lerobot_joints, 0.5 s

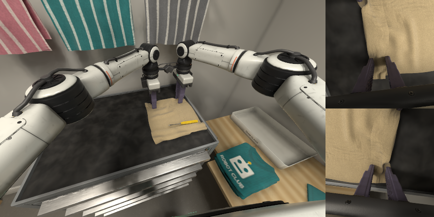R joints 94 19 -98 53 97 -87 -64, 607 -168 974, 0 0 -100, 99 15 0, 29. L joints 90 -10 -88 32 88 -91 -39, 585 -21 974, 0 0 -100, -99 -15 0, 29. Torso joints 402. Base. Head -8 45. Camera 149 -11 1373, 70 -10 -71, -14 -99 0
{"right_j1.pos": 94.0, "right_j2.pos": 18.7, "right_j3.pos": -97.6, "right_j4.pos": 53.4, "right_j5.pos": 97.0, "right_j6.pos": -87.1, "right_j7.pos": -64.2, "right_grip.pos": 22, "left_j1.pos": 89.9, "left_j2.pos": -10.2, "left_j3.pos": -87.6, "left_j4.pos": 32.2, "left_j5.pos": 88.0, "left_j6.pos": -91.3, "left_j7.pos": -39.0, "left_grip.pos": 23, "t1.pos": 401.8, "forward.pos": 0.0, "left.pos": 0.0, "turn_left.pos": 0.0, "pan.pos": -8.0, "tilt.pos": 45.1}

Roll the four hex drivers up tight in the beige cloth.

{"right_j1.pos": 93.8, "right_j2.pos": 19.0, "right_j3.pos": -97.6, "right_j4.pos": 53.9, "right_j5.pos": 97.1, "right_j6.pos": -87.2, "right_j7.pos": -64.1, "right_grip.pos": 15, "left_j1.pos": 89.4, "left_j2.pos": -10.5, "left_j3.pos": -87.7, "left_j4.pos": 31.8, "left_j5.pos": 88.0, "left_j6.pos": -91.3, "left_j7.pos": -39.1, "left_grip.pos": 15, "t1.pos": 401.3, "forward.pos": -0.1, "left.pos": 0.0, "turn_left.pos": 0.0, "pan.pos": -8.0, "tilt.pos": 44.9}
